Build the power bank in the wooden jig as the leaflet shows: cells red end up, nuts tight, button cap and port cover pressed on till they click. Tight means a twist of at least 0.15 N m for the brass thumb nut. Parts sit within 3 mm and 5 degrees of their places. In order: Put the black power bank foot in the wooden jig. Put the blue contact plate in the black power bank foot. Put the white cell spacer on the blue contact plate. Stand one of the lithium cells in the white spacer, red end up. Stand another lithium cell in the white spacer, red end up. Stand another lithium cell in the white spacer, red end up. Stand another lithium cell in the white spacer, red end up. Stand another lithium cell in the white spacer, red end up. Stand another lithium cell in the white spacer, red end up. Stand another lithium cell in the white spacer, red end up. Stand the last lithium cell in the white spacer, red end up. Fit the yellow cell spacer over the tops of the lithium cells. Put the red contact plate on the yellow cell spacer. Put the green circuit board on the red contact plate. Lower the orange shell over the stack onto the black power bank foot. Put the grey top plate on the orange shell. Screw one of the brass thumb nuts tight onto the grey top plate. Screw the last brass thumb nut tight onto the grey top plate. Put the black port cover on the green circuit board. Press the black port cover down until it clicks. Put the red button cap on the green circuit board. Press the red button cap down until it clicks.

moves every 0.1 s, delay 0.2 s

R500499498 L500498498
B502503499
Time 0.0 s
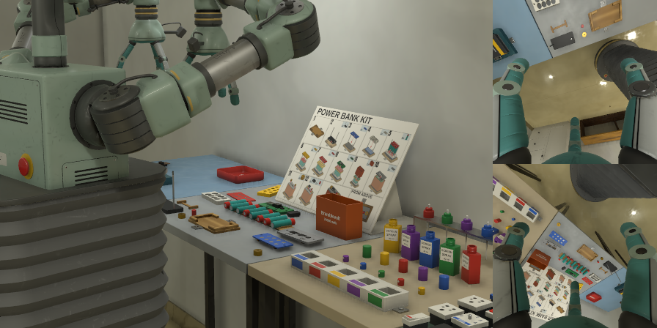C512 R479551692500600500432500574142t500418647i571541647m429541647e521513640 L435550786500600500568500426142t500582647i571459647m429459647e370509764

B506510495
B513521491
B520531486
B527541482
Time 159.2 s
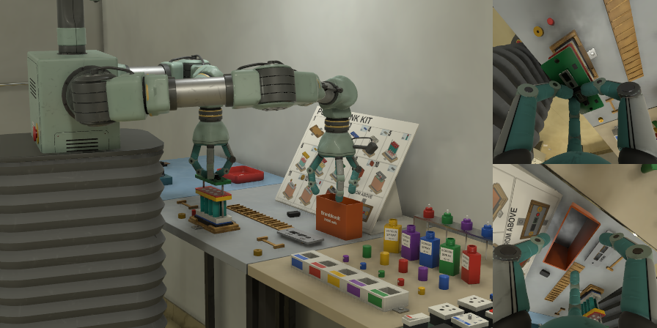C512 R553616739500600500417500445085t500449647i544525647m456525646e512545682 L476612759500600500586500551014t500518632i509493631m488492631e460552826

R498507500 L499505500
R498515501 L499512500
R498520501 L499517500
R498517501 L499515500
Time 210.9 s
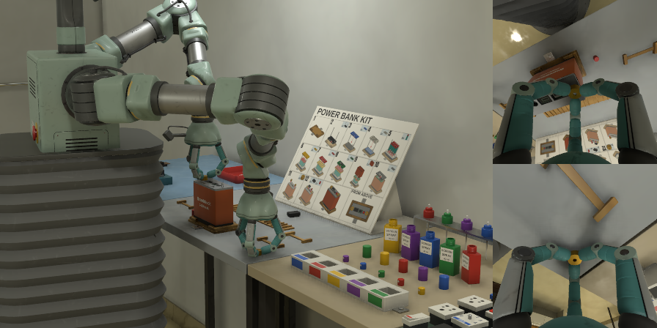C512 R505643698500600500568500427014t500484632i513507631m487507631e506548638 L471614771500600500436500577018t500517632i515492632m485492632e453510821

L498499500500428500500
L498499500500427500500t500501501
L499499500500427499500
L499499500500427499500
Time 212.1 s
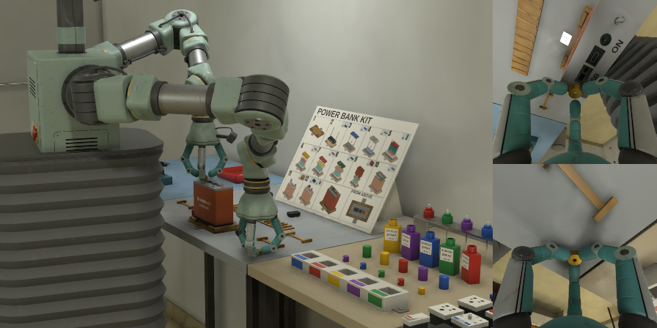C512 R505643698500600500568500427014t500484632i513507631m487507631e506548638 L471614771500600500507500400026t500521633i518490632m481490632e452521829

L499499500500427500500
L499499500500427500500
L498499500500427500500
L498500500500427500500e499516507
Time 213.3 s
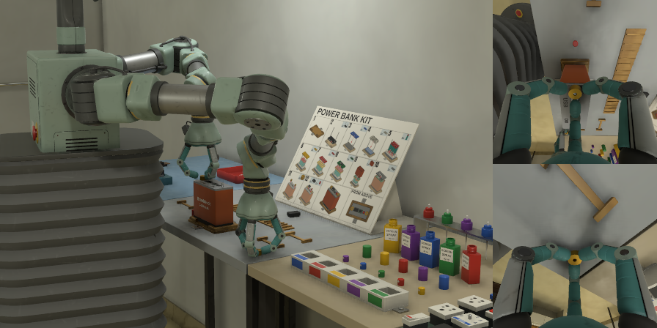C512 R505643698500600500568500427014t500484632i513507631m487507631e506548638 L471614771500600500526500597026t500521633i518490632m481490632e451542837

L498499500500446500500t500495500
L499499501500465500500t500496500i496502500m504502500
L499499501500482500500t500496500i496502500m504502500
L499499500t500501500i496502500m504502500
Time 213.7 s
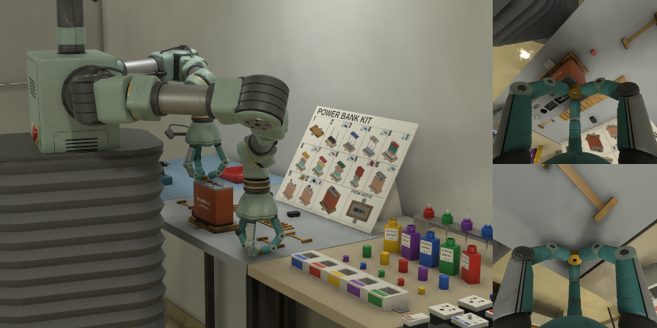C512 R505643698500600500568500427014t500484632i513507631m487507631e506548638 L471614771500600500452500588019t500517633i515491632m484491632e451547838

Lt500501500i499501500m501500500
Lt500497497i495503496m504502497
Lt500494496i492504494m507504494
Lt500496498i494503496m506503496
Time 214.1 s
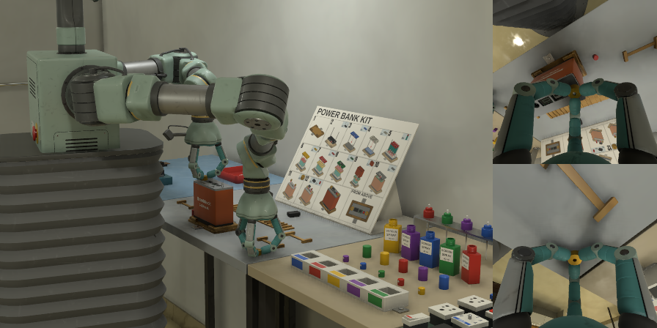C512 R505643698500600500568500427014t500484632i513507631m487507631e506548638 L471614771500600500443500582016t500517633i514492633m486492633e451548838

L499499500500503500500i495502497m504502497
L499499500500513500500m505502497
L499499500500527500500i494503496m506503496
L499499500500544499500
L499499500500556499500
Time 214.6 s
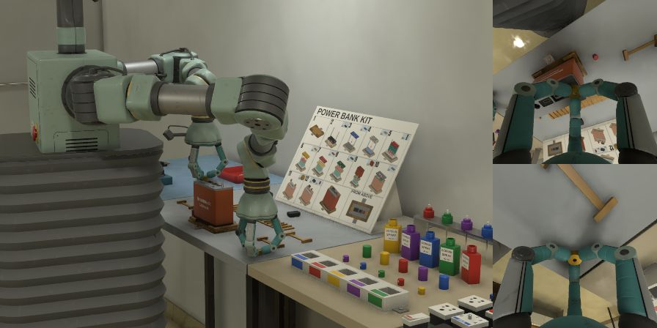C512 R505643698500600500568500427014t500484632i513507631m487507631e506548638 L471614771500600500447500585014t500515632i513493632m486493632e451547838

L499499500500563500500t500496498
L499499500500565500500i494504496m507503496
L499499500500565500500i493504495m508503495
L499499500500564500500t500495497
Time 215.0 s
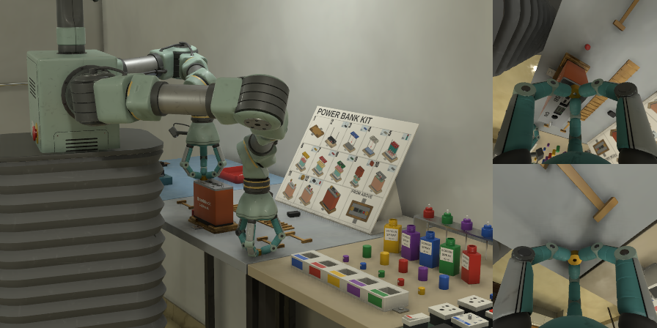C512 R505643698500600500568500427014t500484632i513507631m487507631e506548638 L471614771500600500506500600014t500515632i513493632m486493632e451542837

L498499500500562500500i492505494m509503494
L498499500500558500500t500494497i491505494m510504494e501483495
L498499500500553500500t500494496i490506493m511504493
L498499500500549500500t500493496
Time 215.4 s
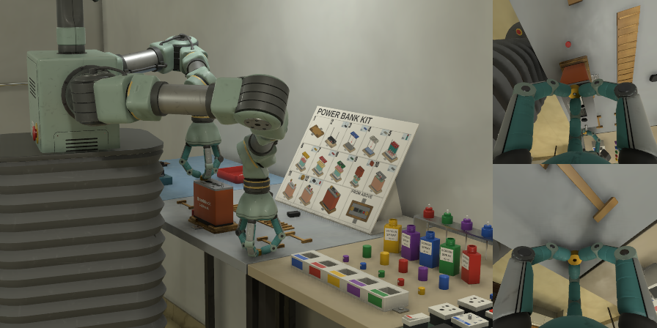C512 R505643698500600500568500427014t500484632i513507631m487507631e506548638 L471614771500600500575500566014t500515632i513492632m486493632e452537836

L498499500500546500500i490507492m513504492
L499499500500545500500
L498499500500545500500t500492495i489508491m515504490
L498499500500546500500t500491495
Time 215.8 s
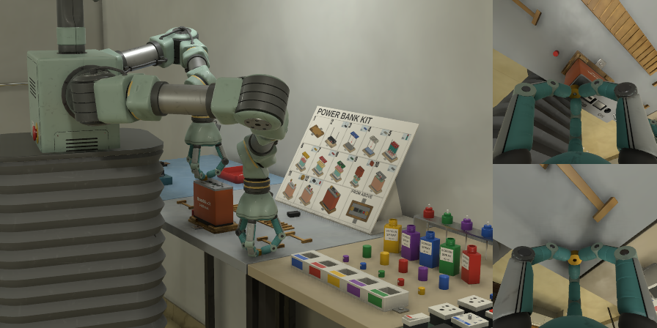C512 R505643698500600500568500427014t500484632i513507631m487507631e506548638 L471614771500600500600500503014t500515632i512492632m486494632e452531834

L498499500500546500500t500491494i488509490m516504489
L498499501500546500500t500490494i487510489m517505488e500487496
L498499501500545500500m518505487
L499499501500543499500t500489493i487512488m519503487
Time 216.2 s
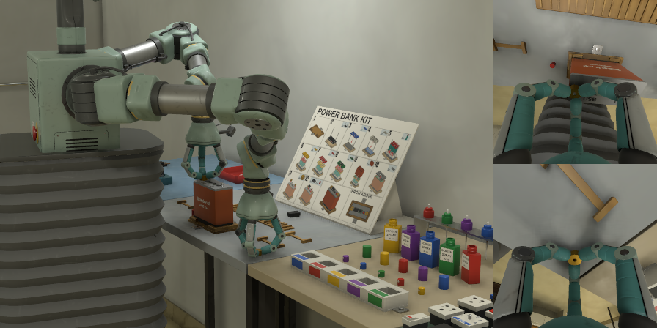C512 R505643698500600500568500427014t500484632i513507631m487507631e506548638 L471614771500600500586500449014t500515632i512491632m485495632e452527832

L498499500500533500500i487513487m521503486
L498499500500524500500i486514486m522503485
L498499500500517500500t500488492i486515485
L499499501500499500500i485516485m523503484
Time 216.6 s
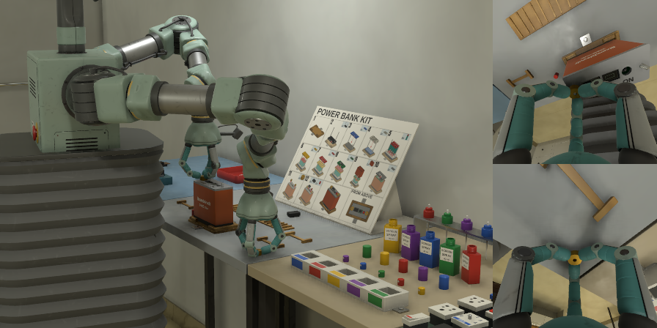C512 R505643698500600500568500427014t500484632i513507631m487507631e506548638 L471614771500600500556500417014t500514632i511490632m485496632e452524831

Lt500487491i485516484m524503483
hold
Lt500486490i483516482m524503481
hold
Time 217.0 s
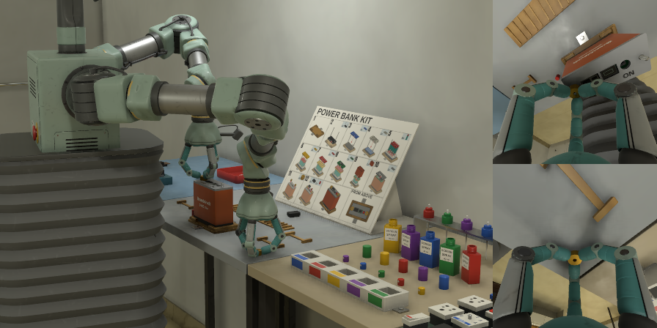C512 R505643698500600500568500427014t500484632i513507631m487507631e506548638 L471614771500600500552501414014t500515632i512491632m486495632e452524831

hold
R499496501
R499493501 Lt500487491i483513484m522505482
R498485503500496500500 Lt500494497i492508494m510503494
R496477505500490500500 Lt500501500i500500501m500500501
R494468512500479500500 Lt500502500i501499500m499499500
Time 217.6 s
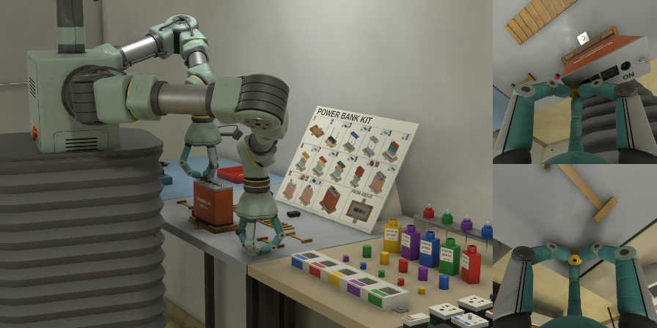C512 R505642698500600500568500427014t500484632i513507631m487507631e506547638 L471614771500600500552501415014t500514632i512491632m486495632e452524831

R491462518500469500500 Lt500503500i503498500m497498500
R490458524500460500500 Lt500504500i504498500m496497500
R488456527499455500500 L498499500t500506500i506498500m495495500
R487456529499453500500 L497493503
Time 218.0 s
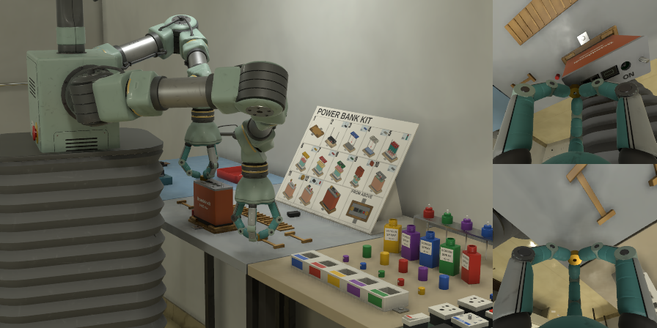C512 R503633701500600500582500443014t500484632i513507631m487507632e506540640 L471614771500600501552501415017t500516632i513490633m485495632e452524831

R486457531499452500500 L496484507t500503501m498497500
R485462535500452500500 L492477520i502500500m500498500
R482468540500452500500 L487475535t500498501i499502500m502499500
R480479545500453501500 L482475550t500497499i498502499m503501499
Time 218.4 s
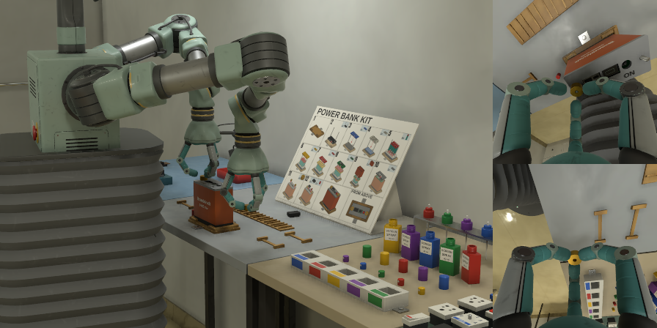C512 R499616713501600499600499503014t500484632i513507631m487507632e506523653 L470611773500600500552500414028t500522632i518488633m480490632e449521833

R480488549500453500500 L479476560t500499500i500501500m501500500
R480496550500452500500 L477477564t500497498i497502498m503502498e431490543
R479499549500452500500 L477478565t500500501i500500501m500500501e429494537
R480500546500455501500 L478479560500500500500t500498499i497502499m503502499e432500531
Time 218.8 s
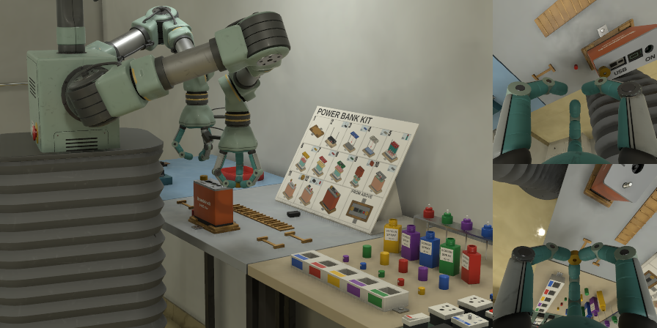C512 R493609726500600500586500552014t500484632i513507631m487507632e507518665 L465604787500600500552500414025t500520632i518490632m482490632e435517844

R482501541500460500500 L481480553t500501501i501499501m500500501e440510526
R486503532500469500500 L485484542e454513519
R490505522500478500500 L489488532i501499501m499499501e467513513
R495505511500488500500 L493492518e482508507
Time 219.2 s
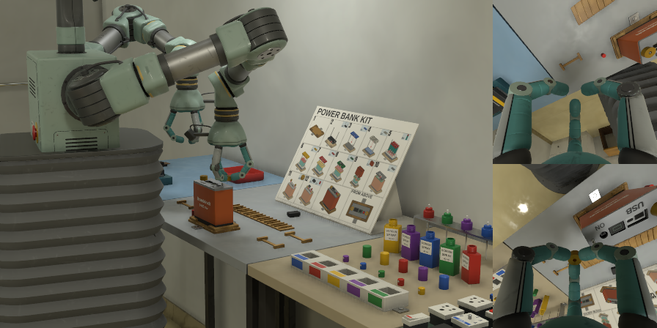C512 R486610743500600499545501589014t500484632i513507631m487507632e506517685 L458597809500600499552499415021t500519632i516491632m484491632e409517857

R498503504501495500500
R499500499 L499497500
hold
hold
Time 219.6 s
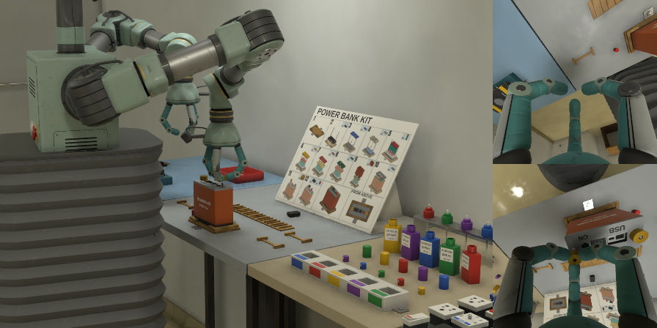C512 R484611750501600499526500597014t500484632i513507631m487507632e505519692 L455594819500600499552499415024t500520633i517490633m483490633e400521860

hold
Ri491493493m509495494
hold
R500499498 L500498498
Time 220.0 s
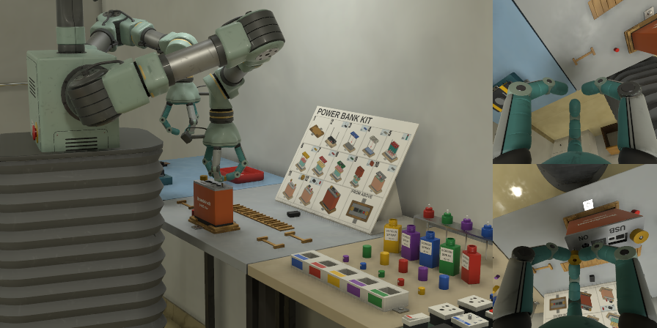C512 R484611750501600500526500597014t500484632i513507631m487507632e505519692 L455594818500600500552500415024t500520633i517490633m483490633e400521860

hold
hold
R499499498 L500499498
hold
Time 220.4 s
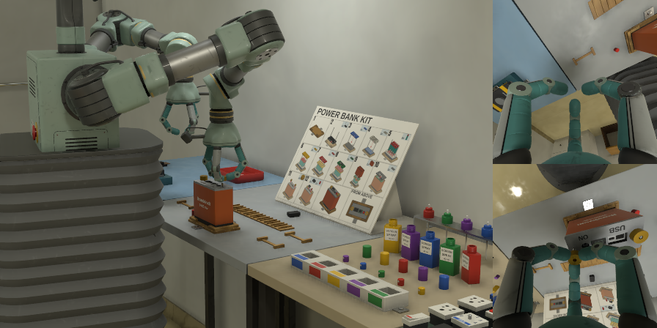C512 R484611750501600500526500597014t500484632i513507631m487507631e505519692 L455593818500600500552500415024t500520633i517490633m483490633e400521860

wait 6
R499501499
R498502499
R498502499
R499501499
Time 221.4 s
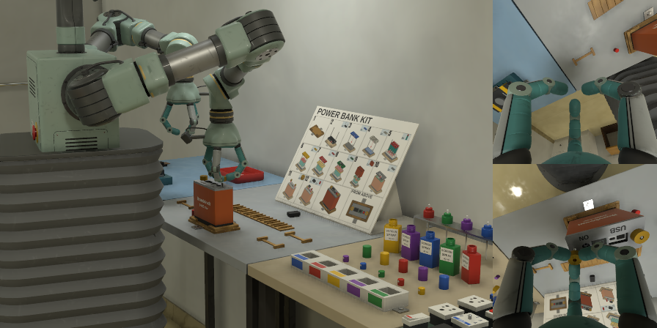C512 R484612749501600500526500597014t500484632i513507631m487507631e505519692 L455594818500600500552500415024t500520633i517490633m483490633e400521860

R499502499
R499505499
R499507499
R499507499
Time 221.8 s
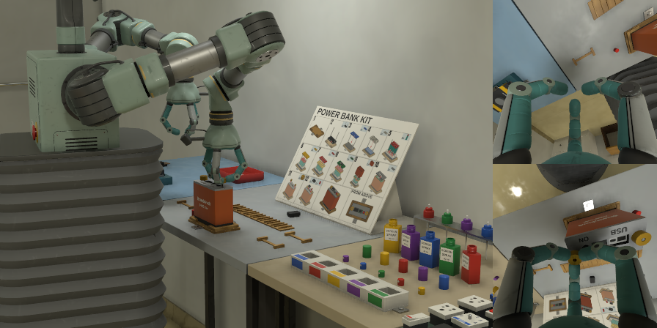C512 R484613750501600500526500597014t500484632i513507631m487507631e505519692 L455594818500600500552500415024t500520633i517490633m483490633e400521860

hold
R499501499
hold
hold
R499500499500511500500
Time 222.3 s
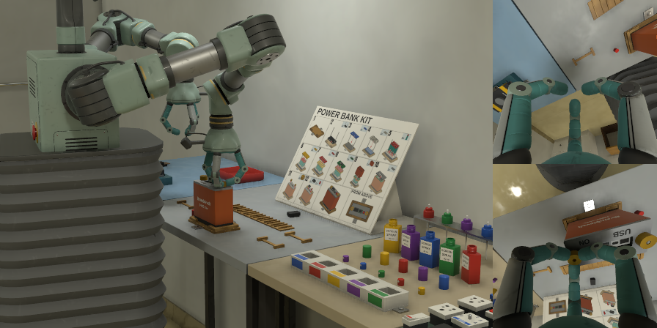C512 R484615750501600500526500597014t500484632i513506631m487506631e505521693 L455593818500600500552500415024t500520633i517490633m483490633e400521860

R499500499500525500500
R499500499500545500500
R499500498500560500500i491495494
R499500498500570500500e504510497
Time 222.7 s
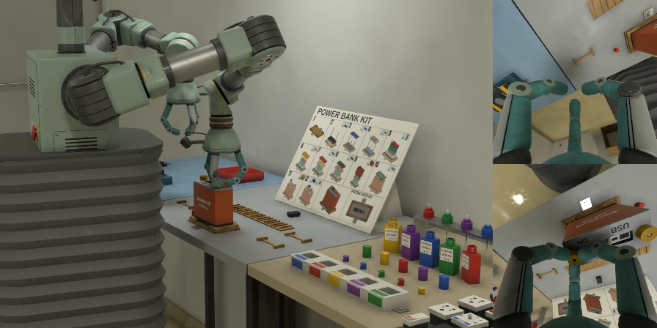C512 R484615750501600500542500591014t500484632i514506631m487507631e506521693 L455594818500600500552500415024t500520633i517490633m483490633e400521860

R499500499500573500500
R499500499500573500500
R499500499501573500500
R499500499501574500500
